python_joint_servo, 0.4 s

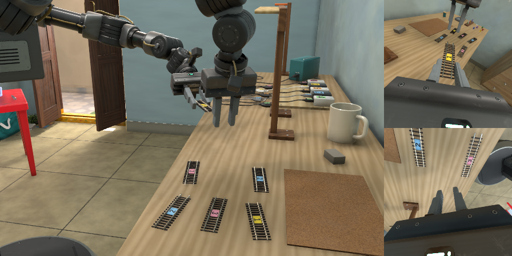R joints -39 126 8 102 -37 28 54, 465 -495 111, 6 23 -97, -97 24 0, 26. L joints 74 -13 -93 54 -24 25 -117, 506 -313 101, -18 -91 -38, -98 19 0, 29. Torso joints 658. Camera 24 -1162 376, 45 83 -33, 88 -47 0
right.servo_j([-0.682, 2.198, 0.142, 1.783, -0.654, 0.485, 0.935])
right.gripper.move(0.026)
left.servo_j([1.287, -0.233, -1.618, 0.948, -0.419, 0.428, -2.047])
left.gripper.move(0.029)
torso.move(0.658)

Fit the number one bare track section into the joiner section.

right.servo_j([-0.637, 2.086, -0.020, 1.614, -0.647, 0.551, 0.809])
left.servo_j([1.289, -0.232, -1.617, 0.949, -0.419, 0.428, -2.046])
left.gripper.move(0.000)
torso.move(0.657)
